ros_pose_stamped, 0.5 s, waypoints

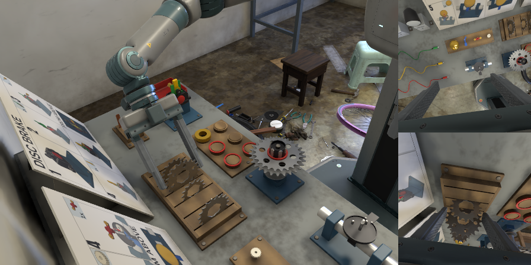R 759 -42 893, -7 63 -77, -99 -11 -1, 87. L 589 343 1163, 0 0 -100, 0 -100 0, 128. Base. Camera 926 420 1430, -33 -68 -66, -86 50 -8
right_pose: {position: {x: 0.7594, y: -0.0423, z: 0.8931}, orientation: {x: -0.703, y: 0.625, z: 0.250, w: 0.228}}
right_gripper: {position: 0.0868}
left_pose: {position: {x: 0.5889, y: 0.3428, z: 1.1633}, orientation: {x: 1.000, y: 0.001, z: -0.001, w: 0.001}}
left_gripper: {position: 0.1280}
base: {forward: 0.0000, left: 0.0000, turn_left: 0.000}

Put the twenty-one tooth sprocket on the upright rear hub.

right_pose: {position: {x: 0.7387, y: -0.0291, z: 0.9759}, orientation: {x: -0.835, y: 0.519, z: 0.069, w: 0.171}}
right_gripper: {position: 0.0787}
left_pose: {position: {x: 0.5888, y: 0.3429, z: 1.1634}, orientation: {x: 1.000, y: 0.001, z: -0.001, w: 0.000}}
base: {forward: -0.0002, left: 0.0000, turn_left: 0.000}
